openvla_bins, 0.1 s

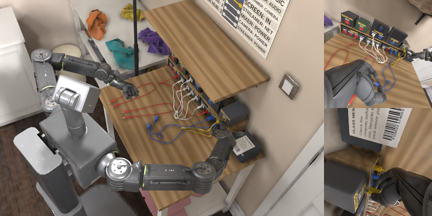R 294 75 1588, -1 -76 65, -10 65 75, 11, tips 13 28 104, 20 51 105, 5 52 105, -9 36 47, -18 35 43. L -142 -45 1564, 42 90 -10, -64 22 -73, 10, tips 15 -23 91, 15 -55 91, 6 -37 63, -8 -34 55, -18 -33 50. Base. Camera 1395, 4 -62 -78

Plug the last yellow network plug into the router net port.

129 128 128 128 128 128 0 128 128 128 128 128 128 128 128 128 128 128 128 128 128 128 128 128 128 128 128 128 33 128 128 128 128 128 128 128 128 128 128 128 128 128 128 128 128 128 128
